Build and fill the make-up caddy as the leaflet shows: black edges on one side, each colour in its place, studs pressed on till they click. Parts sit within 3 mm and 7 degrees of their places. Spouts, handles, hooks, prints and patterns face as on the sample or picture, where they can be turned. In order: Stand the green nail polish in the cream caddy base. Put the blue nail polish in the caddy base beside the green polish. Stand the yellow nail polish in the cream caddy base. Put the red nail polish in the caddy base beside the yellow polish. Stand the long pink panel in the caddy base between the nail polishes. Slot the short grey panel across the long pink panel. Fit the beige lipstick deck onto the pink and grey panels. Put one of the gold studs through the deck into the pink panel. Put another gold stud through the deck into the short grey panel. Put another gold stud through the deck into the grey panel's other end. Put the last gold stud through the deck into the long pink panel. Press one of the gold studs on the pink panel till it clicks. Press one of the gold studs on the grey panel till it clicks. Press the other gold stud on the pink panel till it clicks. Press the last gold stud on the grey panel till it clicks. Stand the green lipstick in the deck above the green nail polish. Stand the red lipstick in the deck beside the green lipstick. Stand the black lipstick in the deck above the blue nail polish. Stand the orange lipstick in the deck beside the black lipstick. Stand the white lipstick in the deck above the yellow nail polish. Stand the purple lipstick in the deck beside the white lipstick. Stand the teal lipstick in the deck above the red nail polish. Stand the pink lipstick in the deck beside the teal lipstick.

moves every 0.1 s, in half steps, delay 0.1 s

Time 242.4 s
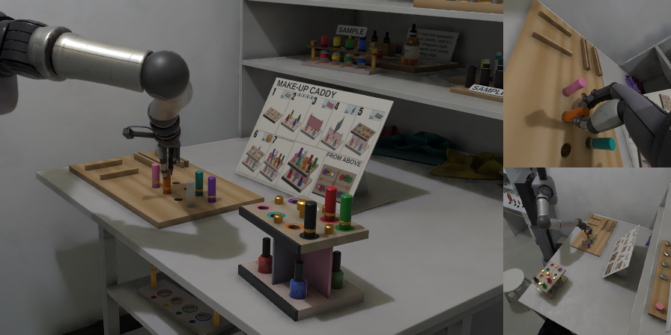C517 R447625638500600500505500600015t513524605i520551606m505552605r492534555e459549548

Rt501511497i499496498m500497498r500500498
Rt501514496i499495498
R498488502t501510498i499496499r500500497
R498468502t501509498i499495499m499496499
R504440494500502500500m499495498r500500498
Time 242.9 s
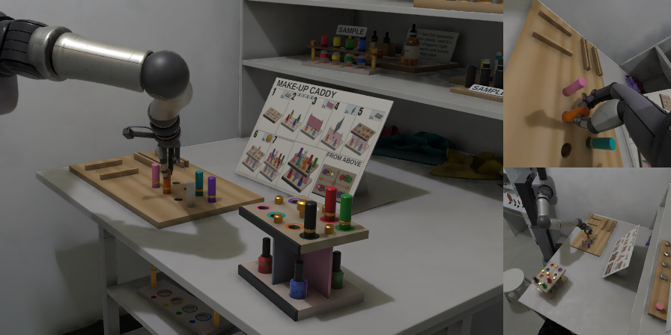C517 R447624638500600500505500600013t513526604i520551605m506553605r492534553e459548548

R513414481500504500500t501510497i499494498r500500498
R529404460500508500500r500500498
R544408435500514500500r500500498
R560420414500520500500t501511497r500500498e448450404
R571432403500522500500i499493498m500495498r500500498e438448402
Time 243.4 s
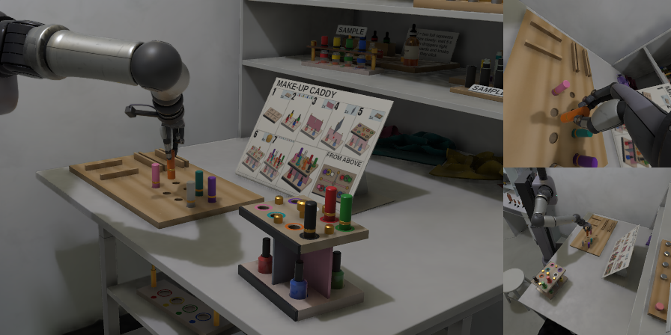C517 R453608630500600500511500599013t513526604i519551605m505552605r492534550e453541534

R575442395500524500500t501512496r500501498e432450409
R575448393500524500500
R576452391500526500500
R576454389500526498500
R576456387498526500500t502512496m500494498r500501499
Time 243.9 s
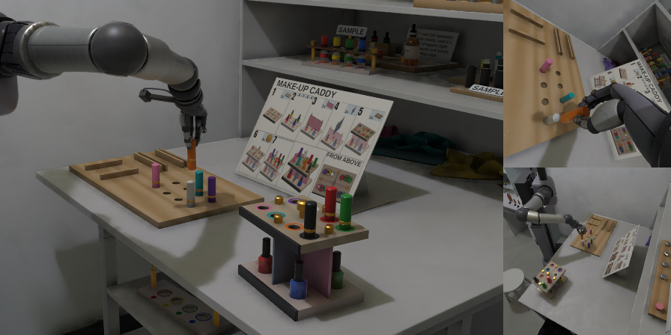C517 R468597609500600501528500596013t512526604i519551605m505552605r492535548e439532517

R574458387498526500500t502513496
R572460385500526500500
R570462384500528500500
R570464382500528500500
R570466380500528500500
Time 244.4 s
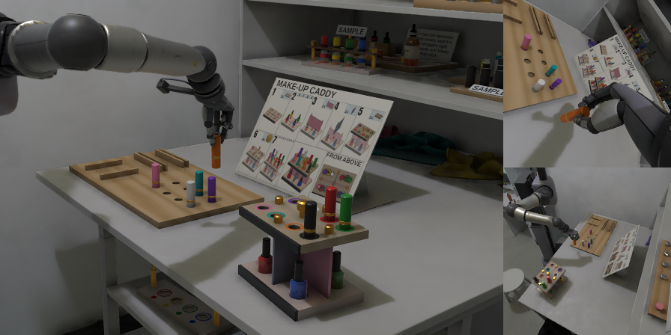C517 R483589585500600500545500589013t513526604i519551605m505552605r492536547e426530508

R568470380500528500500
R566472378498528500500
R564476376498528500500
R562476376498528500500
R562480376500528500500
